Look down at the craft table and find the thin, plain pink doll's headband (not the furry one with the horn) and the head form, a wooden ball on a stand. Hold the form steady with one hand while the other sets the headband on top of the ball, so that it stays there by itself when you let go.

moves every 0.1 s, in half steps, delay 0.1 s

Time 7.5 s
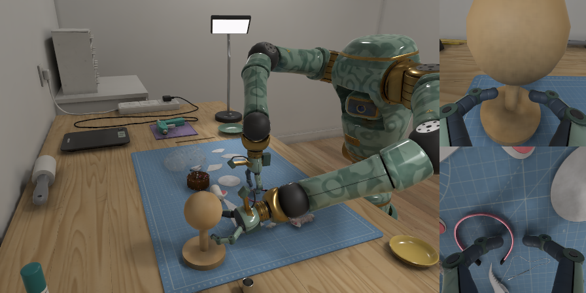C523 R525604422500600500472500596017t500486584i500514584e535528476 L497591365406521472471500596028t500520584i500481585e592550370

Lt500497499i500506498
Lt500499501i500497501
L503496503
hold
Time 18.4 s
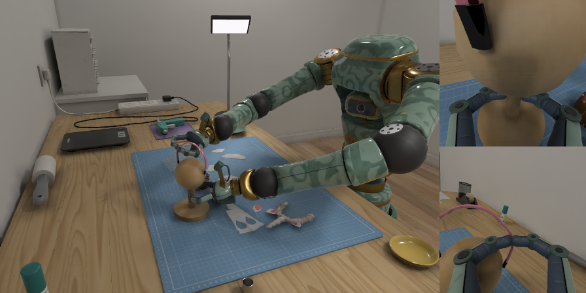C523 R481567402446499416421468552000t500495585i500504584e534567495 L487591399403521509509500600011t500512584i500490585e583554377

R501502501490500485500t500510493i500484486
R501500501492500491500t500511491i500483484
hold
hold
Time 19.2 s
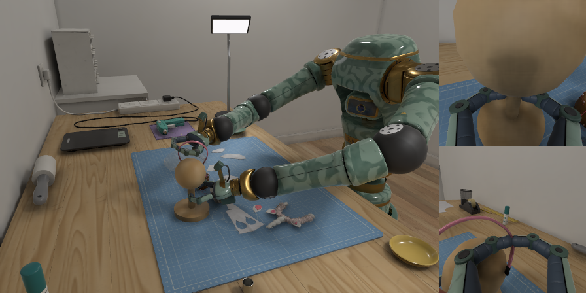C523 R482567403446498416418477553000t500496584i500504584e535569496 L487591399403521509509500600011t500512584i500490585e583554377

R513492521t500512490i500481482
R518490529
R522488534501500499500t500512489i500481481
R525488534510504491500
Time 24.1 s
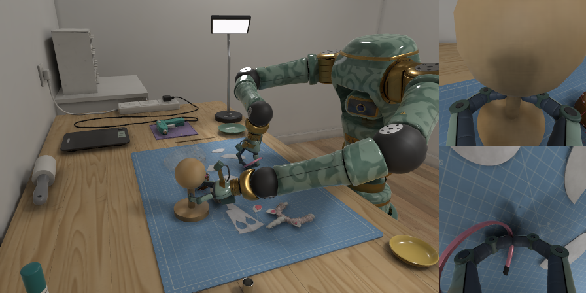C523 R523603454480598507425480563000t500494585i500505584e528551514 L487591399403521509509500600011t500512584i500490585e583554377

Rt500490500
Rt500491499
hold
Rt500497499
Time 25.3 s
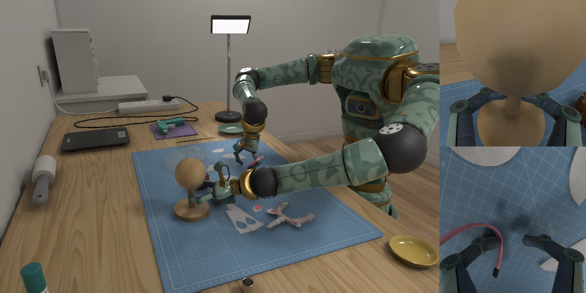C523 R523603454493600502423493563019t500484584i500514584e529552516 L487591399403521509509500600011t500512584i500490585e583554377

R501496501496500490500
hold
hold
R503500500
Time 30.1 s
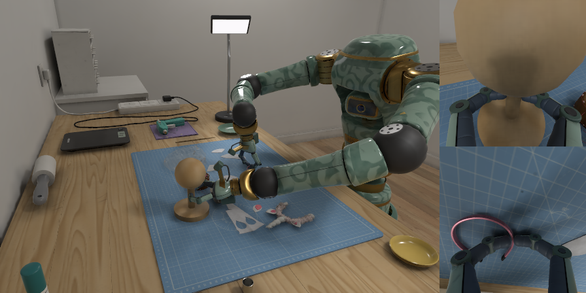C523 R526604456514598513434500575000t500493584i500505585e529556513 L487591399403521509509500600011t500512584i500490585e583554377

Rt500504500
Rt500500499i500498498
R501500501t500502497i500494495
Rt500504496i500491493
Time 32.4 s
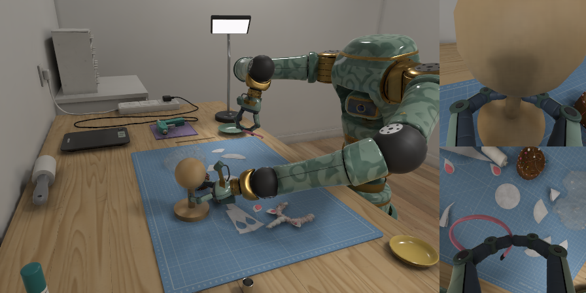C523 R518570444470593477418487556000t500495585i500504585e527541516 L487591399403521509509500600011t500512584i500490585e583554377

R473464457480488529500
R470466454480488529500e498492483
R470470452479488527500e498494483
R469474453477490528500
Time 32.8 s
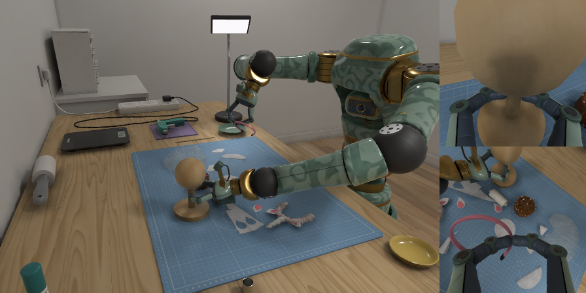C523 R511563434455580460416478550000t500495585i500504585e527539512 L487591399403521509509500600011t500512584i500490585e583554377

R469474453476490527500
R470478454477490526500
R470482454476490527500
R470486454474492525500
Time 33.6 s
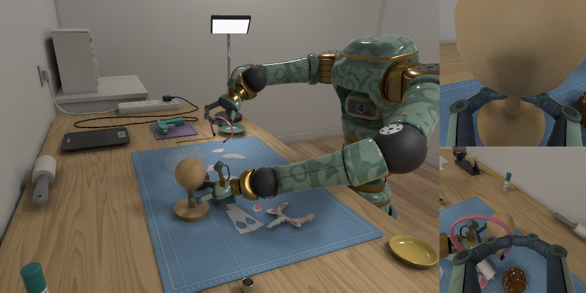C523 R497555413439537430421464549000t500495585i500504585e527549505 L487591399403521509509500600011t500512584i500490585e583554377

R483502472476492521500
R492502485485494513500
R497500497494498505500
hold
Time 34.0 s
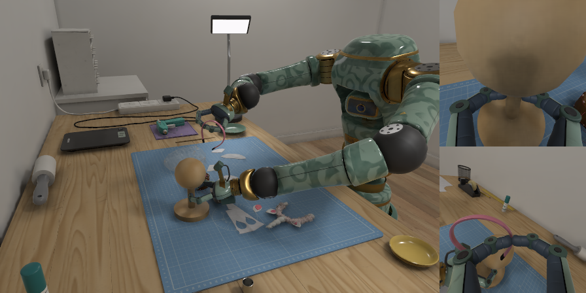C523 R494555408440519423423461551000t500495585i500504585e529554503 L487591399403521509509500600011t500512584i500490585e583554377

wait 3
R503498503
hold
R503498503
hold
hold
R495500480504502504500
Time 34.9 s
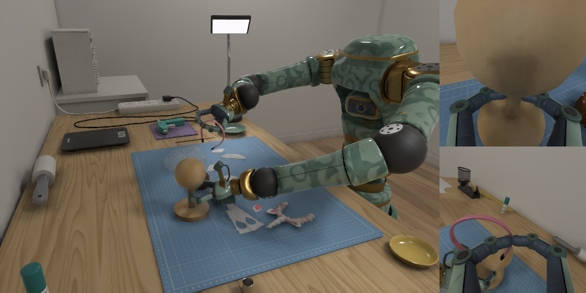C523 R494555408439519423423461551000t500495585i500504585e529554503 L487591399403521509509500600011t500512584i500490585e583554377

R487502458508502512500
R482506449509502513500
R483510456509502513500
R494514473510500515500
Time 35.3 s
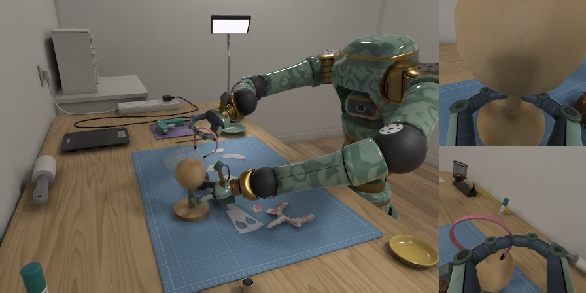C523 R490557398436518425428451549000t500495585i500504585e530553492 L487591399403521509509500600011t500512584i500490585e583554377

R502514490510500515500
R504510499508500512500
R501508504505500509500
R497504505504500507500 Lt500486491i500522479
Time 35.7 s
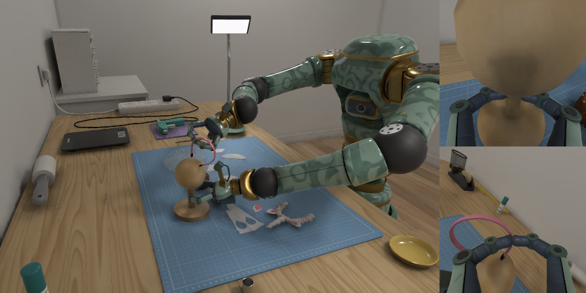C523 R490560396435517426433442546000t500495585i500504585e531554490 L487591399403521509509500600011t500512584i500490585e583554377

R492500509504500507500e496490501
R489498512e496490504
R485498513499500499500
R485502513
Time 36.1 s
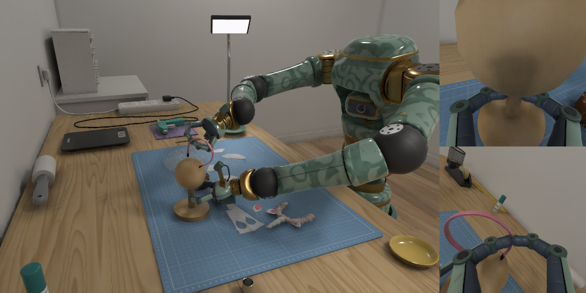C523 R487560398435516426434440545000t500495585i500504585e530553492 L487591399403521509509500600011t500512585i500490585e583554377

R485506513497500497500
R485508513496500496500
R488510513
R494506508499500499500
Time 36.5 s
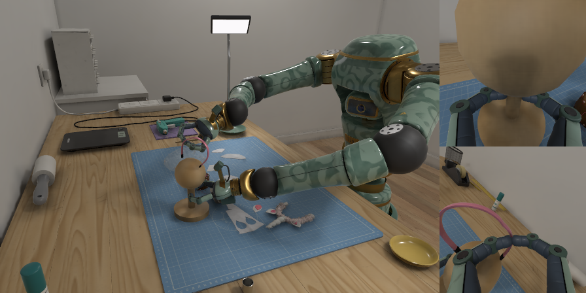C523 R484562400435516426433442546000t500495585i500504585e530554493 L487591399403521509509500600011t500512585i500491585e583554377

hold
hold
R498504504
R495510507500500500500
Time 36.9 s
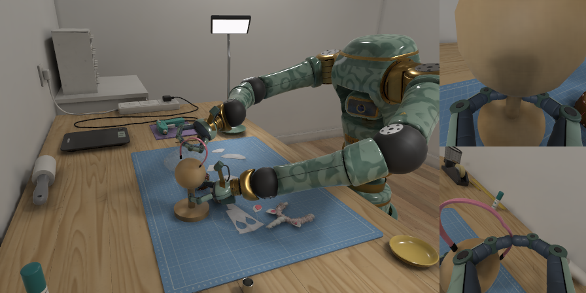C523 R483563401435517426432443546000t500495585i500504585e530555493 L487591399403521509509500600011t500512585i500491585e583554377

R495512507
R495510507499500499500
R497508505
R500506506499500499500
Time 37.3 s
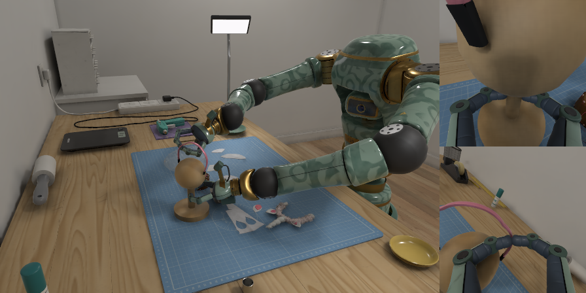C523 R482566402435517426432444547000t500495585i500504585e530557494 L487591399403521509509500600011t500512585i500491585e583554377

R500506506498500494500
R497506505495500491500
R497504505494500490500i500479478
R498502504492500488500
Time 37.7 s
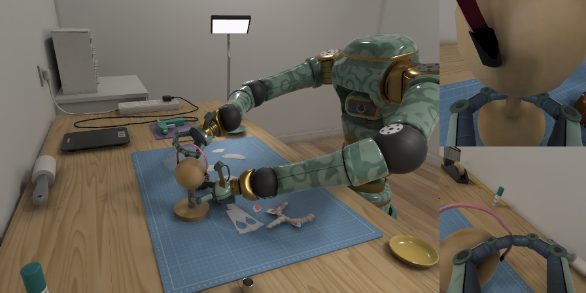C523 R481567402436518425429449548000t500495585i500504585e531557494 L487591399403521509509500600011t500512585i500490585e583554377

R498500504492500491500
R500500503495500494500
R501500501497500497500
hold
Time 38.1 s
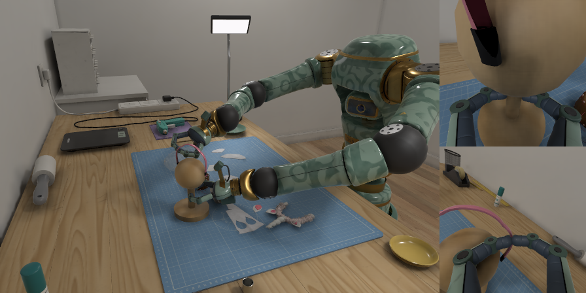C523 R481568403437519424426455550000t500495585i500504585e531558495 L487591399403521509509500600011t500512585i500490585e583554377

hold
Rt500511491i500483484
Rt500504498i500493496
Rt500499500i500501500
Rt500497500i500503500
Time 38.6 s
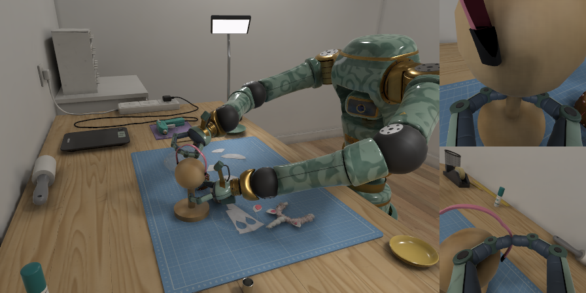C523 R481568403437518424426455550000t500494585i500503585e531558494 L487591399403521509509500600011t500512585i500491585e583554377

Rt500494500i500507500
Rt500493500i500508500
R503498503t500493500
Ri500503500
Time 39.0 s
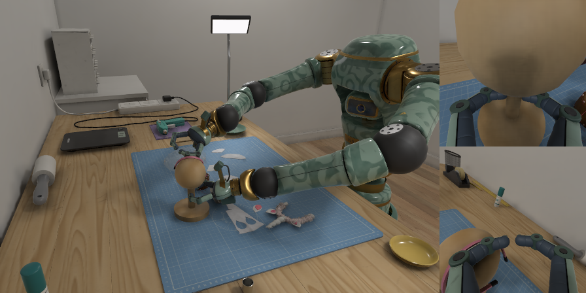C523 R481567403437518424426455550008t500490584i500510585e531558495 L487591399403521509509500600011t500512585i500490585e583554377

Rt500495501
hold
hold
hold
R503500500503502500500
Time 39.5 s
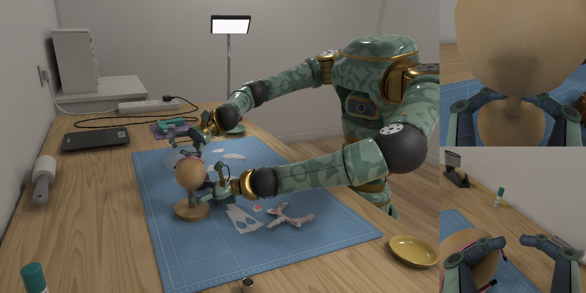C523 R481567403437518424426455550012t500488583i500511585e531558495 L487591399403521509509500600011t500512585i500490585e583554377

R504498499507502502500t500496502
R504496496514504504500
R506494492518506505500
R506494492521508505500e497468476
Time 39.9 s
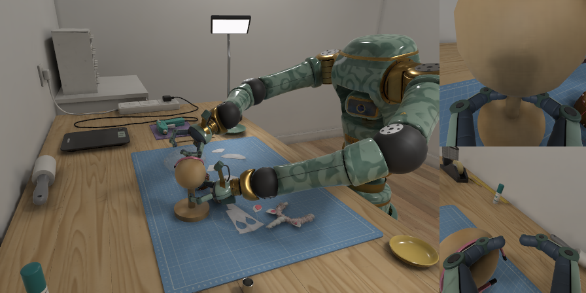C523 R481567402435524428428449548013t500487584i500511585e530554493 L487591399403521509509500600011t500512585i500490585e583554377

R506496492521508503500
R503498492520508501500
R503498492518508500500
R503500492517510498500t500498502
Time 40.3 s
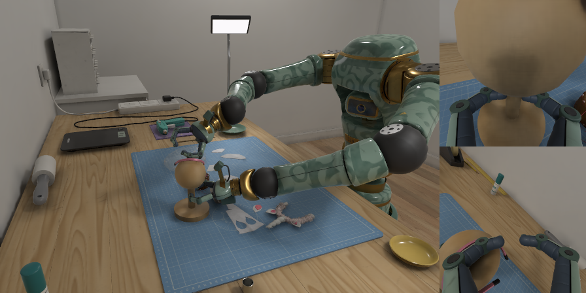C523 R482566400431534436431442544014t500487584i500511585e530548488 L487591399403521509509500600011t500512585i500490585e583554377

R502500493514508498500
R502500496508504500500
R501500501503502500500t500498501
Rt500499501
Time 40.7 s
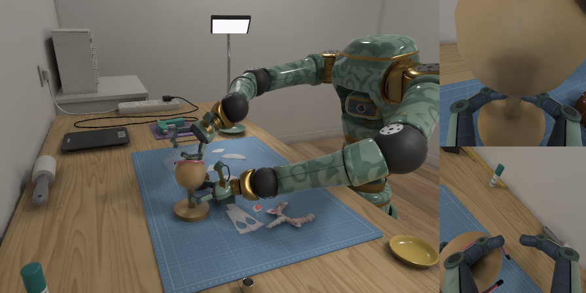C523 R482566399429539442432440542014t500487585i500511585e531546485 L487591399403521509509500600011t500512585i500490585e583554377

hold
R501500501t500499500
R501500499504504499500
R500500494509508498500t500499500
R499502493509510495500t500499500
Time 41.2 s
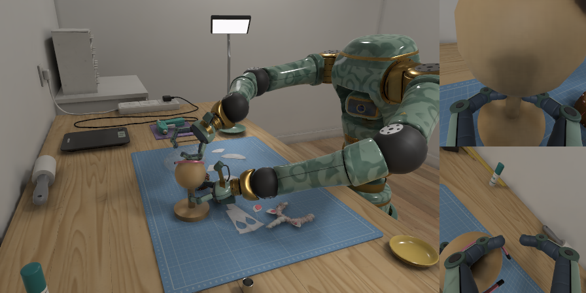C523 R482566398428541444433439542013t500487585i500511585e532545482 L487591399403521509509500600011t500512585i500490585e583554377

R500502494509510492500
R499502496506510492500
R499504496503512492500
R500504497502512490500t500500501
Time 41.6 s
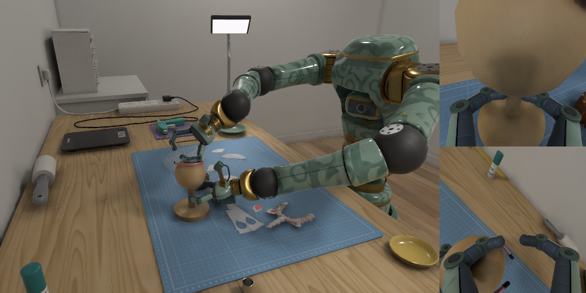C523 R481567397427548452433441544013t500487585i500511585e534544476 L487591399403521509509500600011t500512585i500490585e583554377

R500504497499512490500t500500501
R499504499498510491500t500501500
R500504500496510493500
R501502501498508494500
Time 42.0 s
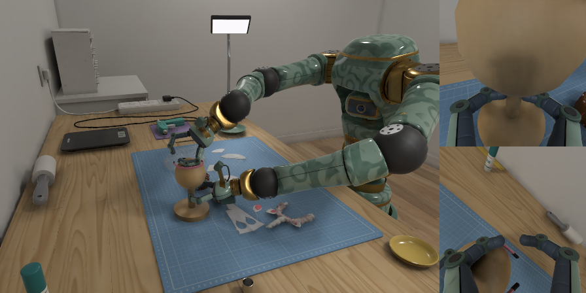C523 R480569395427553458432446550013t500487585i500511585e537544472 L487591399403521509509500600011t500512585i500491585e583554377

R500500503497506497500
hold
hold
R504498504500500500500
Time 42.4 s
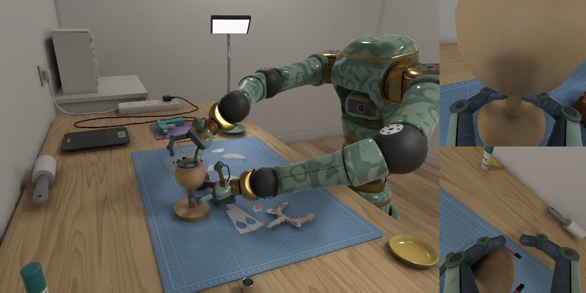C523 R480569395426554460433448553013t500488585i500511585e537544471 L487591399403521509509500600011t500512585i500491585e583554377

hold
R503496503
R501492501
R501484501
R501476501
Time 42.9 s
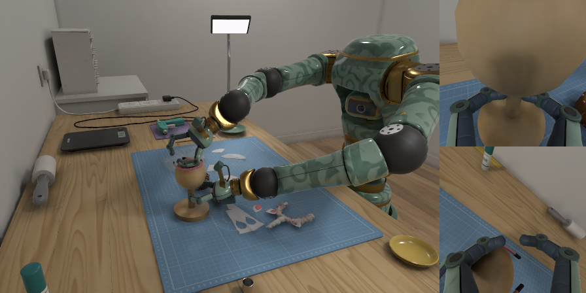C523 R480568395426554460433448553013t500488585i500511585e538543470 L487591399403521509509500600011t500512585i500491585e583554377

R501468501
R503460503
R503464503
hold
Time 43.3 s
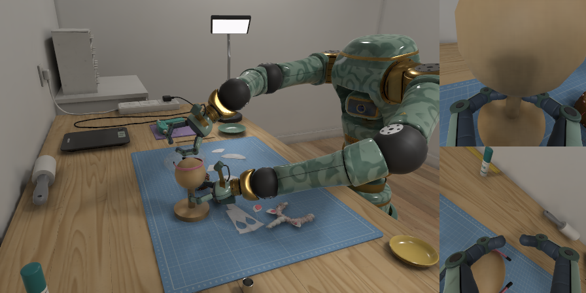C523 R480561395426554460433448553013t500488585i500511585e538540470 L487591399403521509509500600011t500512585i500491585e583554377

hold
R504498504
hold
Lt500485490i500521480
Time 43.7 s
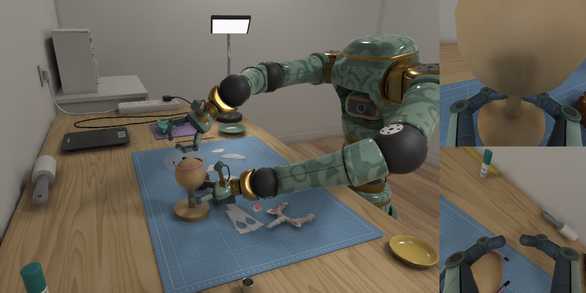C523 R480560395426554460433448553013t500488585i500511585e538540470 L487591399403521509509500600011t500512585i500490585e583554377

Rt500499501i500501501
Rt500491508i500509508
Rt500478513i500523513
Rt500469510i500533510
Rt500472503i500529503
Ri500517499
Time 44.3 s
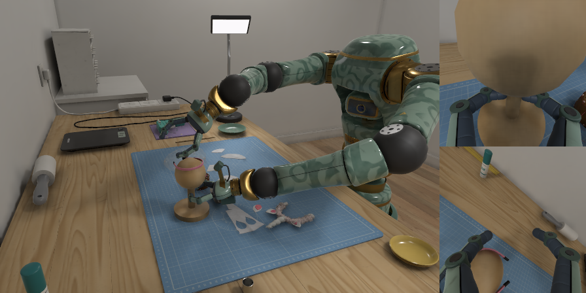C523 R480560395426554460433448553065t500462598i500538598e538540470 L487591399403521509509500600011t500512585i500490585e583554377

hold
hold
hold
R507498507493490493500t500508500i500488500e489496518 L501498501499504501500
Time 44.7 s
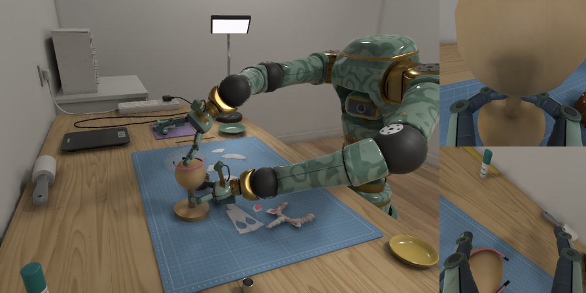C523 R480560395426554460433448553083t500450596i500549597e538540470 L487591399403521509509500600011t500512585i500490585e583554377

R509500513488480487500t500512500 L501498501499508501500
R509500516485476486500t500511499i500490499 L501498504500512500500
R512500513485476486500t500509499i500490499 L501498504500514500500
R512500513485476486500t500507500i500491500 L501496504500514500500
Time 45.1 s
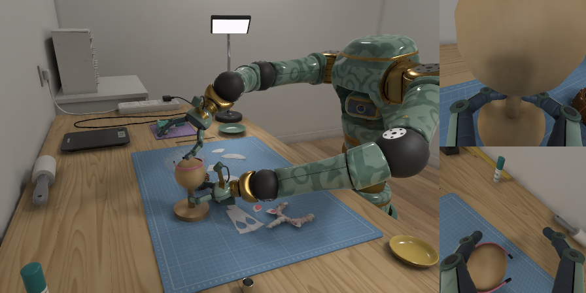C523 R482561396440557444420460546060t500464596i500535597e532541479 L487591399404520517517500599011t500512585i500490585e584557376

R512502513485476486500t500506500i500495500 L501496507500516500500
R509502513485476486500t500505500i500496500 L496490520500520500500
R509502513488478487500t500497501i500493500 L500492508499516501500
R511502512488478487500t500508500i500478496 L506500489497510500500e520582538
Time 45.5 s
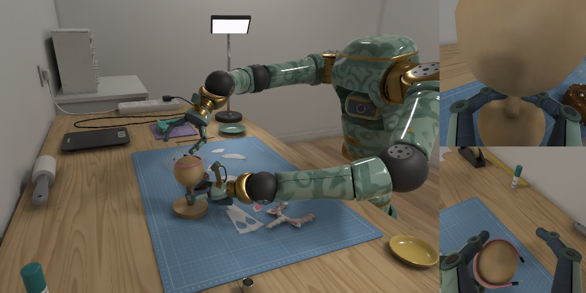C523 R484562398457555429410474534048t500469597i500528597e530544486 L486591401406521529529500596011t500512585i500490585e588569380

R511502512487478488500t500502500i500500499 L509500486499512499500e508554533
R511504512485478486500t500504499i500499500 L504498496500516500500
R511506512485476486500t500499500i500511502 L501498501501516501500
R511506512485476486500t500499500i500506501 L501498501500516500500
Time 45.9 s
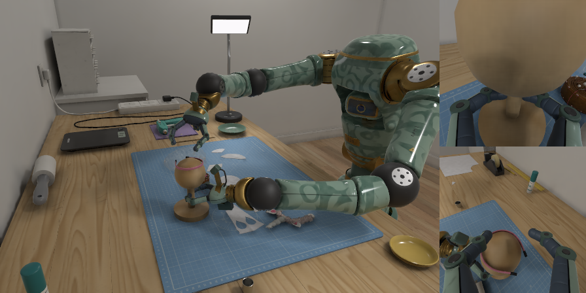C523 R486562400476550417403486520039t500473596i500523597e530549490 L487591399410521538539500592011t500512585i500491585e589577385

R511508512485476486500i500505500 L501498501499514501500
R511514512485476486500 L503498503500512503500t500485488i500521482
R511520509485476486500 L503498503501512501500
R509518508489482491500 L501496504500508500500
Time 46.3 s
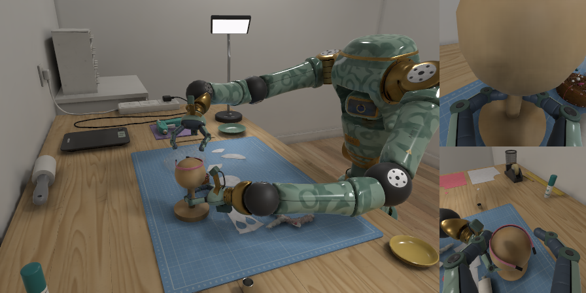C523 R488566402497542409400498503045t500472596i500528597e531555489 L487591399414521547548500588011t500513586i500491584e587577387

L501496504500504500500
R504498504500498500500
R504496502
hold
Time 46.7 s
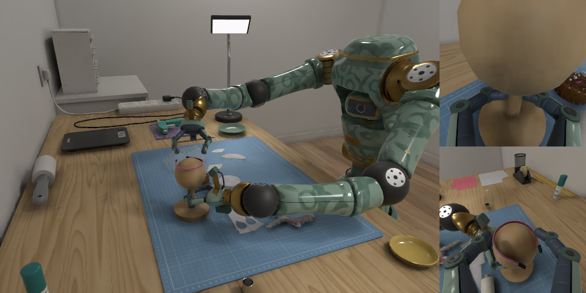C523 R488567403501540409400500499045t500472596i500528597e531556488 L487591399415521548549500587011t500513586i500491584e587577387

Rt500499500i500501500
R501500501500502497500t500489500i500511500
R501504499499502493500
R502506496500504492500
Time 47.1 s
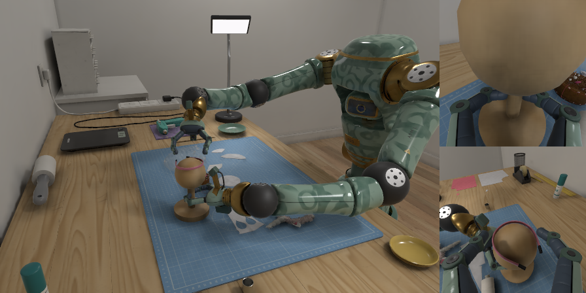C523 R488567402501540408400502500061t500463597i500535597e532555487 L487591399415521548549500587011t500513586i500491584e587577387

R502508496500506492500 Lt500484487i500521483
R502508496500506492500
R502508496499504490500
R503508497499502493500
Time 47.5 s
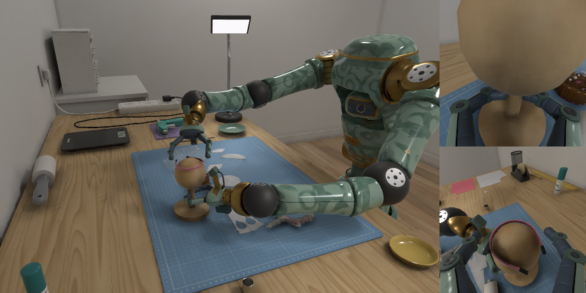C523 R488570400500541409401509504067t500461597i500539597e533556485 L487591399415521548549500587011t500513586i500491584e587577387

R503510500500502497500
R503510503
R503508503
R503506503
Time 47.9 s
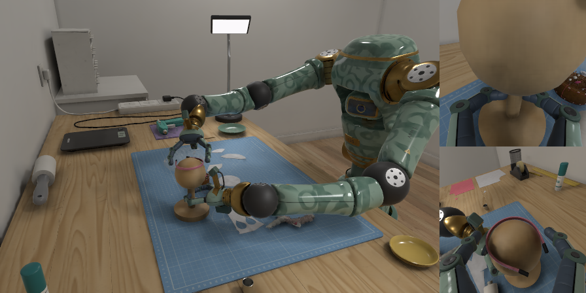C523 R488572400500541409401511505067t500461597i500539597e533556484 L487591399415521548549500587011t500513586i500491584e587577387

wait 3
Lt500484486i500521484
hold
R507496505
hold
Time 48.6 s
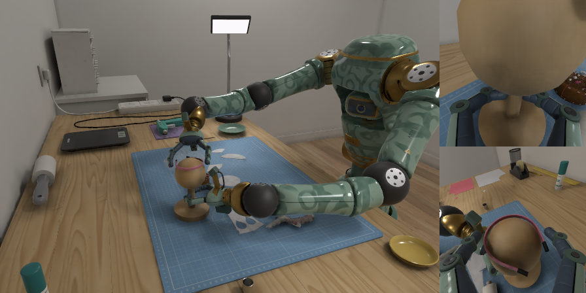C523 R488573400500541409401511505067t500461597i500539597e533557484 L487591399415521548549500587011t500512586i500491584e587577387

hold
R503498503
hold
Rt500504500i500498500
R503498503t500505501i500493501
Rt500504500i500495500
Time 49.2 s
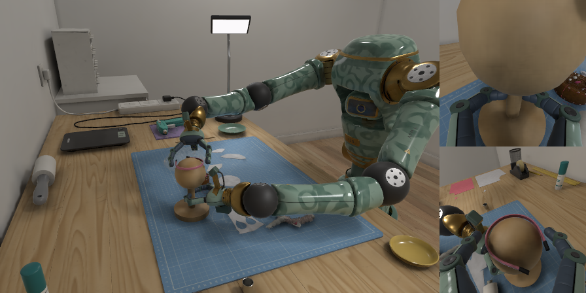C523 R488573400500541409401511505064t500463597i500538597e533557484 L487591399415521548549500587011t500512586i500491584e587577387

Rt500502500i500494500 Lt500484485i500521485
R503498503i500499500
Ri500495500
hold
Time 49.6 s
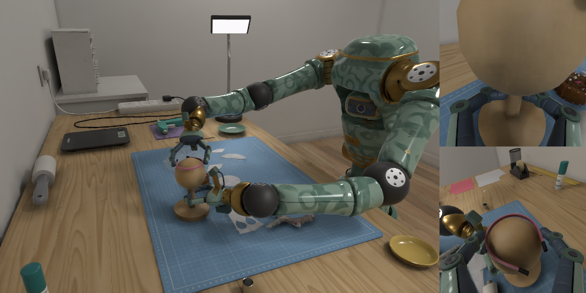C523 R488573400500541409401511505058t500465597i500534597e533557484 L487591399415521548549500587011t500512586i500491584e587577387

Rt500503500i500494500
Rt500504500i500494500
Rt500502500i500496500
Ri500497500
